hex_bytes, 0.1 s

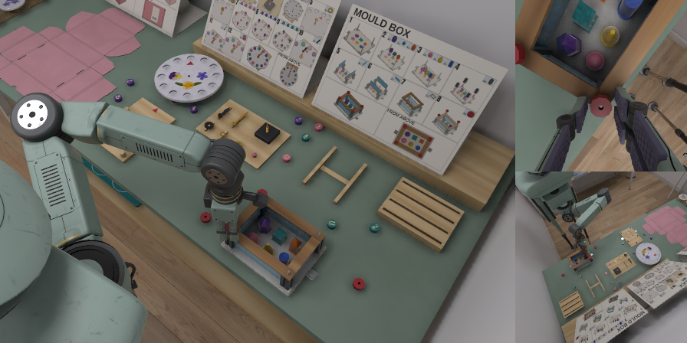R -66 887 482, 0 100 0, -11 0 -99, 35. Base. Camera 987, 0 81 58, 100 0 0

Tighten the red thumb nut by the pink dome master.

8008008007FC80057FB5A800800800
